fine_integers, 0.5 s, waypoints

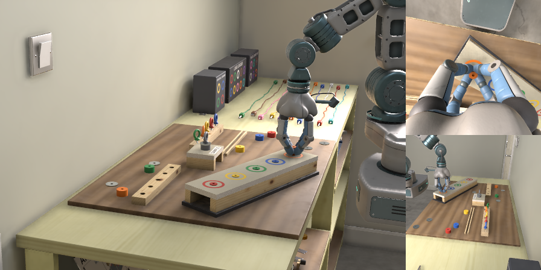R 359 -75 88, 0 0 -100, 57 82 0, 6, tips 0 -12 155, 11 0 156, 0 13 156, -14 0 156. Base. Camera 112 1625 614, 27 -92 -28, -96 -29 3
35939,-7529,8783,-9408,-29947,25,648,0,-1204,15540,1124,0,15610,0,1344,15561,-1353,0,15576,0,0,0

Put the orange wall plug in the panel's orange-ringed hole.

35964,-7566,8602,-9414,-29960,8,2445,0,-2379,15668,2516,0,15752,0,2518,15707,-2534,0,15710,6,0,0
